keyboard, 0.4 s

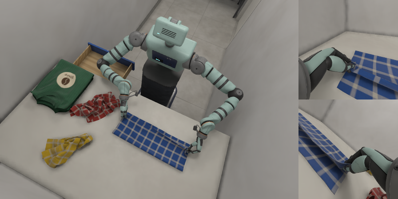R -56 1041 387, 8 88 -46, -20 -44 -88, 0, tips 11 35 105, 18 38 104, 4 37 104. L 350 1041 179, -67 71 -21, -30 0 95, 0, tips 18 -40 103, 18 -48 106, 4 -32 100. Base. Camera 1898, 9 89 45, 99 -10 0

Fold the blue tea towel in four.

R> d7 f13 w13 L> d5 f12 w12
